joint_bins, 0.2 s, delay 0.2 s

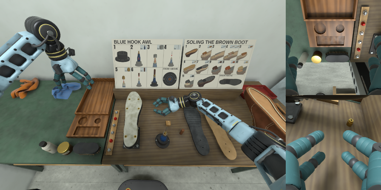R joints 42 37 -58 71 -58 58 167, 523 -74 74, 5 90 -44, 97 6 22, 26, tips 19 -21 132, 19 21 131, -19 21 131, -19 -21 131. L joints 78 55 -58 93 -96 113 -56, 497 313 286, 0 0 -100, 0 -100 0, 112, tips 19 66 131, 19 -66 131, -19 -66 131, -19 66 131. Torso joints 726. Base. Camera 133 2 624, 67 1 -74, 2 -100 0

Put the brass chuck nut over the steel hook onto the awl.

137 121 109 122 148 109 125 60 128 128 128 128 128 128 128 128 128 128 128 128 128 128 128 128 128 128 128 255 128 128 128 128 128 128 128 128 128 128 128 128 128 128 128 128
